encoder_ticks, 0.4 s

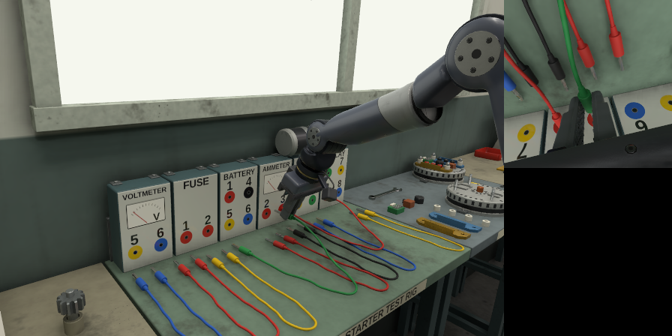R joints -7 36 79 5 41 -12, 630 87 69, 41 11 -90, -27 96 0, 12. Torso joints 388. Base. Camera -78 557 423, 85 -44 -28, -45 -89 3
1965,2453,2943,2107,2511,1915,12,388,0,0,2048

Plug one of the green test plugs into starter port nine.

2093,2478,2902,2159,2545,1789,0,388,0,0,2048
